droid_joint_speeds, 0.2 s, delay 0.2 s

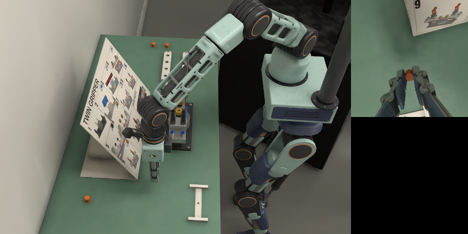R joints -49 48 -10 80 9 52 36, 463 398 77, 0 0 -100, 1 -100 0, 15. Torso joints 417. Base. Camera 360 1154 1144, 4 -69 -73, -100 -7 1

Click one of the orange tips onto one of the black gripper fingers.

[0.12, -0.58, -0.05, 0.49, -0.07, 0.08, -0.17, 0.94, 0.000, 0.000, 0.000, 0.00]
